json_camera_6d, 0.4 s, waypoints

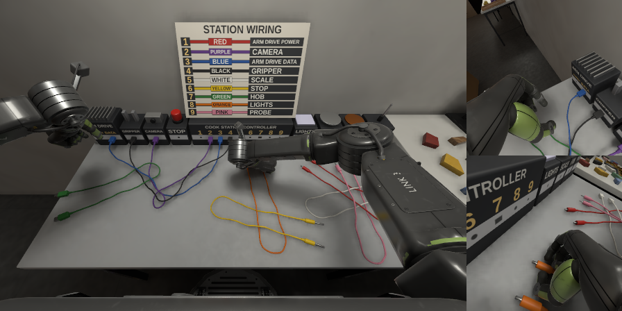R 109 35 733, -5 37 93, 99 -13 10, 9, tips 17 30 106, 18 65 108, 6 44 74, -10 40 66, -21 39 59. L -413 -58 535, 4 30 95, 100 6 -6, 16, tips 15 -25 124, 15 -69 125, 7 -44 74, -10 -40 65, -21 -39 59. Base. Head 0 51. Camera 1411, 0 -62 -78
{"right": {"position": [0.109, 0.035, 0.733], "rotation": [-0.157, -0.921, 0.357, 0.986, -0.128, 0.103], "gripper": 0.009, "thumb": [0.017, 0.030, 0.106], "index": [0.018, 0.065, 0.108], "middle": [0.006, 0.044, 0.074], "ring": [-0.010, 0.040, 0.066], "little": [-0.021, 0.039, 0.059]}, "left": {"position": [-0.413, -0.058, 0.535], "rotation": [0.071, -0.952, 0.298, 0.997, 0.056, -0.058], "gripper": 0.016, "thumb": [0.015, -0.025, 0.124], "index": [0.015, -0.069, 0.125], "middle": [0.007, -0.044, 0.074], "ring": [-0.010, -0.040, 0.065], "little": [-0.021, -0.039, 0.059]}, "base": [0.000, 0.000, 0.000], "head": [0.002, 0.897]}

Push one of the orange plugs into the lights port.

{"right": {"position": [0.110, 0.036, 0.731], "rotation": [-0.157, -0.921, 0.357, 0.986, -0.128, 0.102], "gripper": 0.001, "thumb": [0.018, 0.034, 0.106], "index": [0.018, 0.056, 0.108], "middle": [0.006, 0.044, 0.074], "ring": [-0.010, 0.040, 0.066], "little": [-0.021, 0.039, 0.059]}, "left": {"position": [-0.413, -0.058, 0.535], "rotation": [0.071, -0.952, 0.298, 0.997, 0.056, -0.059], "gripper": 0.016, "thumb": [0.015, -0.025, 0.124], "index": [0.015, -0.069, 0.125], "middle": [0.007, -0.044, 0.073], "ring": [-0.010, -0.040, 0.065], "little": [-0.021, -0.039, 0.059]}, "base": [0.000, 0.000, 0.000], "head": [0.002, 0.897]}
